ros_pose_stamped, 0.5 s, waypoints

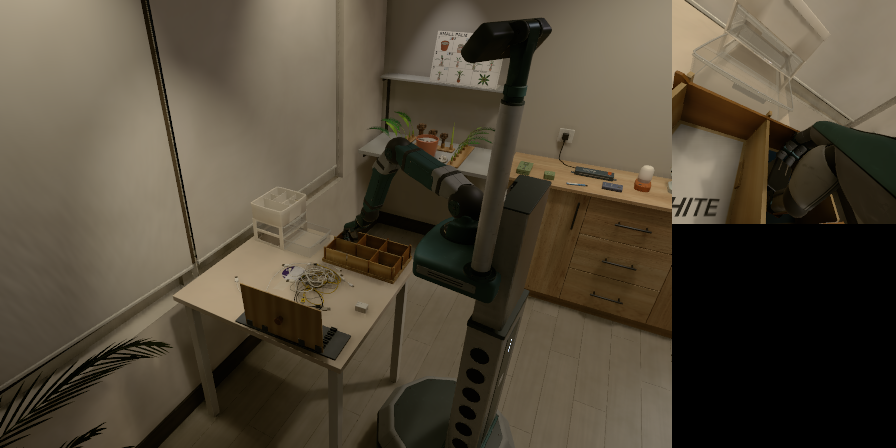R 625 -218 30, 0 0 -100, 92 -39 0, 45, tips 16 15 125, 24 75 125, 7 75 126. Base. Camera -329 1239 1151, 50 -70 -51, -82 -58 0
pose: {position: {x: 0.6248, y: -0.2181, z: 0.0301}, orientation: {x: 0.833, y: 0.554, z: 0.001, w: 0.000}}
gripper: {position: 0.0451}
thumb: {thumb_x: 0.0161, thumb_y: 0.0152, thumb_z: 0.1245}
index: {index_x: 0.0243, index_y: 0.0751, index_z: 0.1255}
middle: {middle_x: 0.0070, middle_y: 0.0754, middle_z: 0.1261}
base: {forward: 0.0000, left: 0.0000, turn_left: 0.000}

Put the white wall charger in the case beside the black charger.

pose: {position: {x: 0.6260, y: -0.2176, z: 0.0848}, orientation: {x: 0.832, y: 0.555, z: 0.000, w: 0.000}}
thumb: {thumb_x: 0.0151, thumb_y: 0.0169, thumb_z: 0.1245}
index: {index_x: 0.0243, index_y: 0.0764, index_z: 0.1255}
middle: {middle_x: 0.0068, middle_y: 0.0774, middle_z: 0.1251}
base: {forward: 0.0001, left: 0.0000, turn_left: 0.000}
